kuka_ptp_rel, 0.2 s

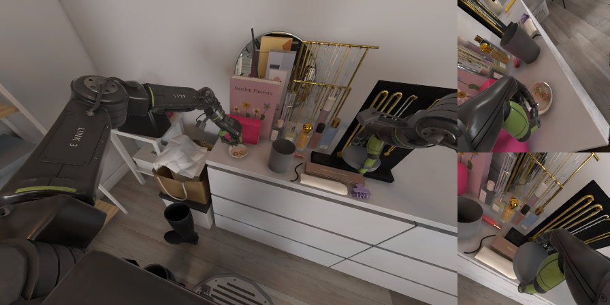R joints 90 54 -78 112 -117 81 -123, 518 -214 174, 0 0 -100, 100 1 0, 82, tips 15 -1 125, 21 96 126, 4 97 125, -12 92 122, -27 91 109. L joints 99 34 -123 66 -37 49 103, 586 187 37, 10 6 -99, -13 99 5, 0, tips 17 -37 106, 19 -52 108, 6 -44 68, -10 -41 61, -21 -40 55. Torso joints 329. Camera 100 26 518, 66 23 -72, 33 -94 0

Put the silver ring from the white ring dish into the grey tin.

R: GRIP(67.1)
L: PTP_REL {A1 4.48, A2 -1.01, A3 -0.19, A4 2.02, A5 -0.30, A6 1.46, A7 4.37}
L: GRIP(0.5)
